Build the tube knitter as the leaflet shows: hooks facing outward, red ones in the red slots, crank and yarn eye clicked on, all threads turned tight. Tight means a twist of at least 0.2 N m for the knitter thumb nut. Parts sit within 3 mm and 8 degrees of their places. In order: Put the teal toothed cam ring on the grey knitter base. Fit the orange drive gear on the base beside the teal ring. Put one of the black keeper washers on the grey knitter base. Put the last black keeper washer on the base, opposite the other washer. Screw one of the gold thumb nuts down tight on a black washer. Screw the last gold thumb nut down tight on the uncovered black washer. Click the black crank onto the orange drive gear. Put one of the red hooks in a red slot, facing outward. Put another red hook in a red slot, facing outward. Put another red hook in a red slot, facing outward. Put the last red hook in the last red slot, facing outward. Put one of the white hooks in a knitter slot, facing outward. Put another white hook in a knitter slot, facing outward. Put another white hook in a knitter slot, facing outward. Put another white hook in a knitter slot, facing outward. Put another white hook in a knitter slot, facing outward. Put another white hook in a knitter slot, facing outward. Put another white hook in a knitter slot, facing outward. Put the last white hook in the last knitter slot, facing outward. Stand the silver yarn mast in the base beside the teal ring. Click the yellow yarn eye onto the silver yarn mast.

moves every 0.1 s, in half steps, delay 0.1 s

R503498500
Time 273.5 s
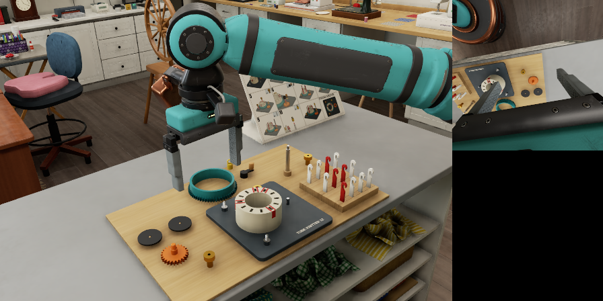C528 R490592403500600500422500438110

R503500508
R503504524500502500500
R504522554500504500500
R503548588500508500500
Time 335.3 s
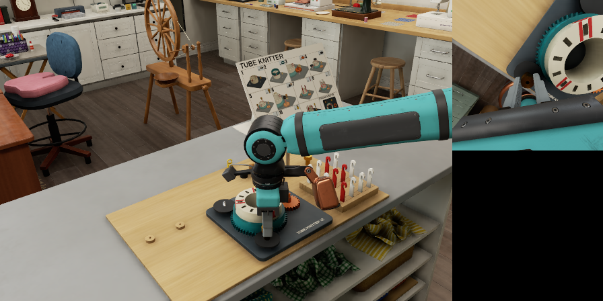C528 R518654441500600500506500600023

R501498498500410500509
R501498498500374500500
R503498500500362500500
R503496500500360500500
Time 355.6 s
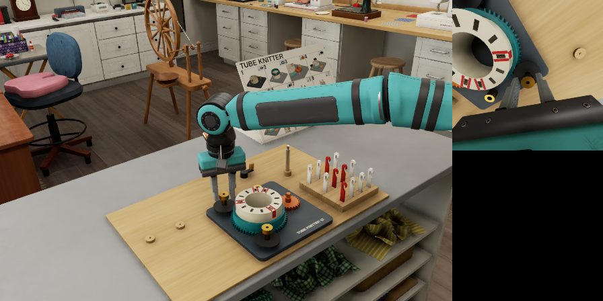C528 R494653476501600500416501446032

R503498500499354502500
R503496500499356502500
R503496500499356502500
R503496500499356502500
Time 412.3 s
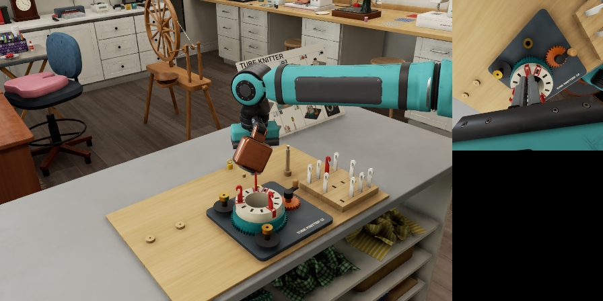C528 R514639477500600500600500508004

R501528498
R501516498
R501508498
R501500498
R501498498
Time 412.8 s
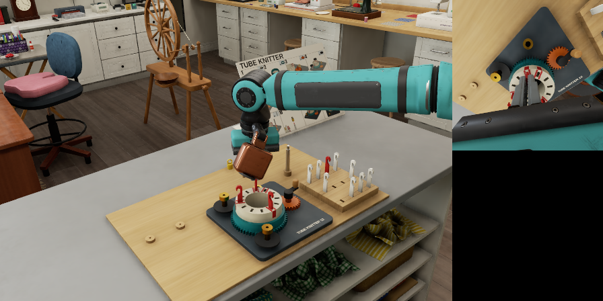C528 R514641477500600500600500508004

hold
hold
R503498500499500502510
R503498500499500502509
hold
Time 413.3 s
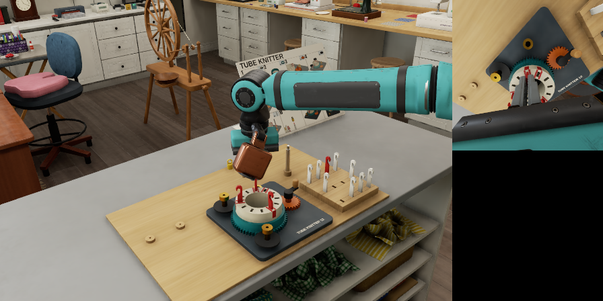C528 R514641477500600500600500508013

hold
R503494497
R501482498
R503470500
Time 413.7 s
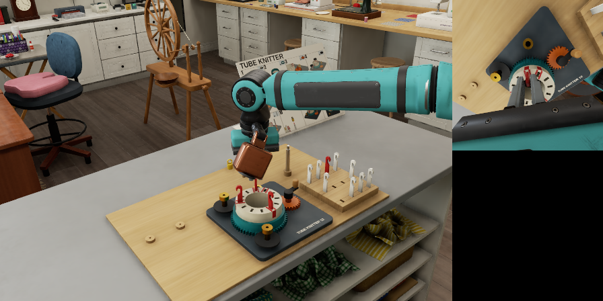C528 R514640477500600500600500508013

R504464501500508500500
R510464504500522500500
R525470514500552500500
R547474528500582500500
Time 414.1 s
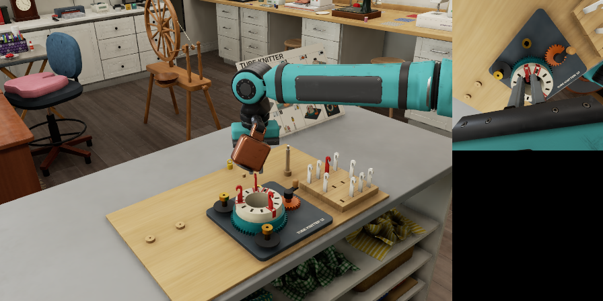C528 R515635478500600500600500497013

R572486545500610500500
R592498556500624500506
R604510564500632500500
R608518568501634498500
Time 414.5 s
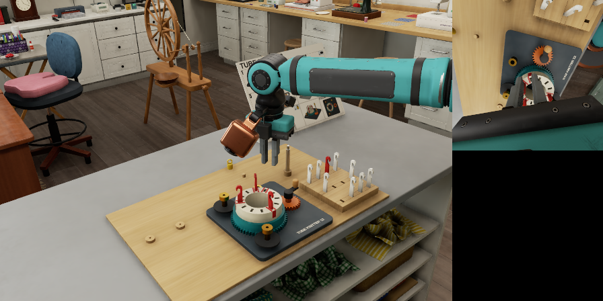C528 R531635488500600499571500429019

R611520568501634498500
R612522569501634498500
R612520569503634500500
R611520568503634500500
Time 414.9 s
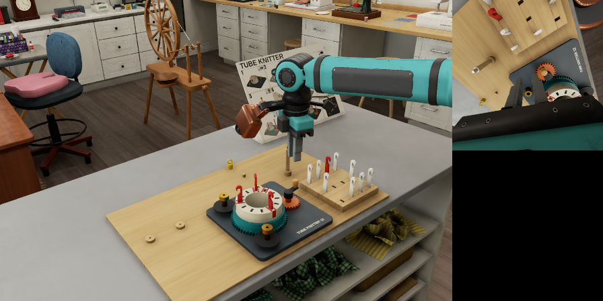C528 R549638499500600499502499400019

R605520565501628498500
R598520561501620498500
R586520554501608498500
R572520545501594498500
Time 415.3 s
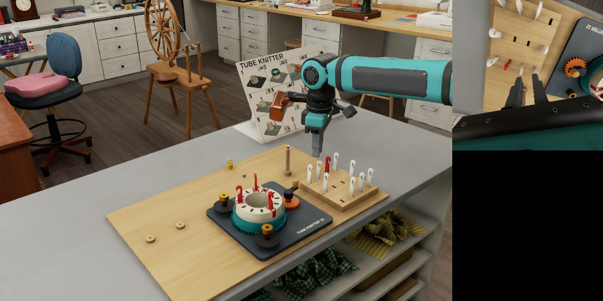C528 R563642508499600499444499417019

R552518532501572498500
R534516519501550498500
R518512510501528498500
hold
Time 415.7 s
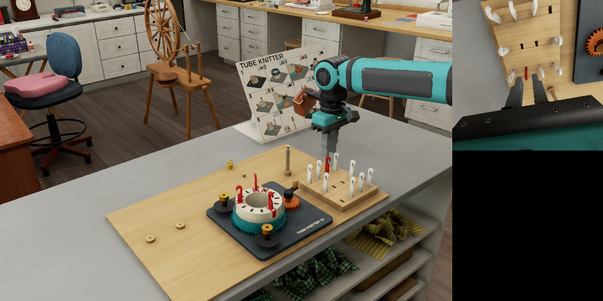C528 R570645512500600499419499441019

hold
hold
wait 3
R498498496
hold
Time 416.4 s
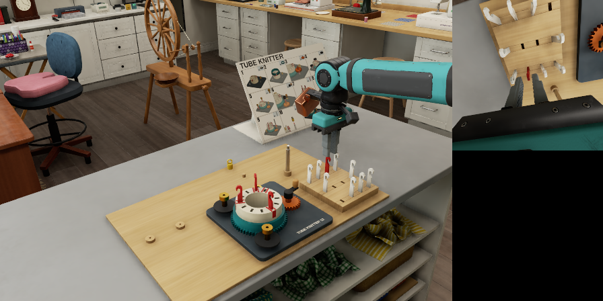C528 R570645513500600500418500443019

hold
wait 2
R502508501
R500520503
R500528503
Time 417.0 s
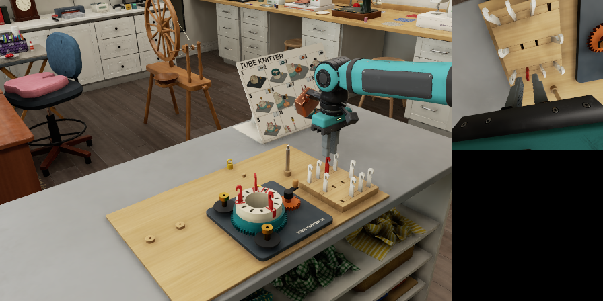C528 R569646513500600500418500443019

R500530500
R500522500
R501514498500502500481
hold
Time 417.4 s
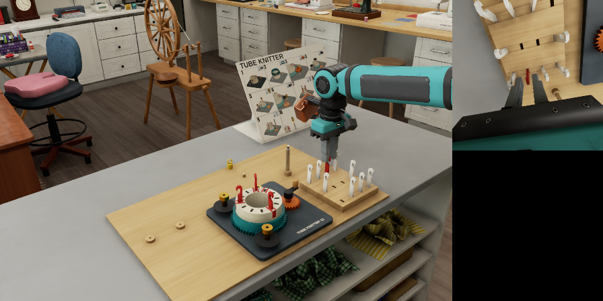C528 R569650513500600500418500443019

hold
hold
R501496498
R501484498
R501468498500498500500
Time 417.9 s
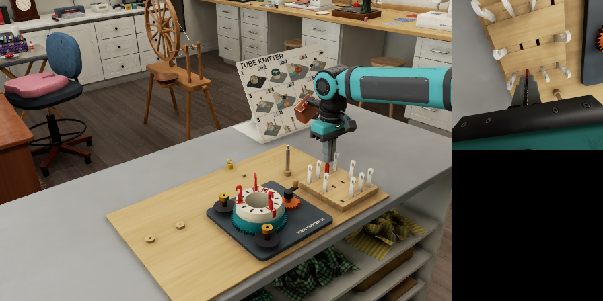C528 R569651513500600500418500443004

R501458498502496501500
R501452498502488501500
R501434498500466500500
R500412497500442500500
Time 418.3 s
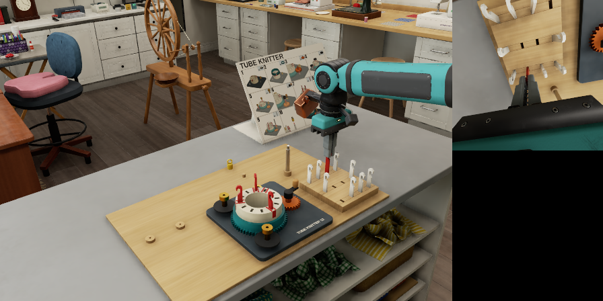C528 R569644513500600500420500440004

R492404493500424500500
R482410484500418500500
R456436465500412500500
R430464444500408500500
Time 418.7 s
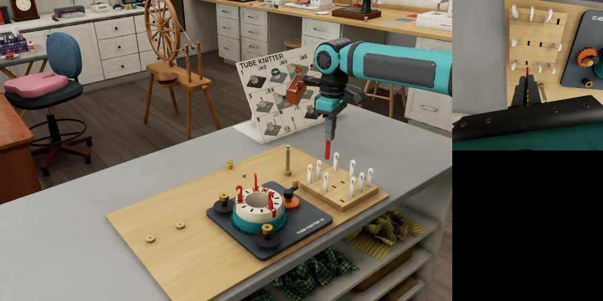C528 R567629511500600500456500410004

R403486423500398500500
R385498410499390502500
R376502402499384502500
R373504400497382500500
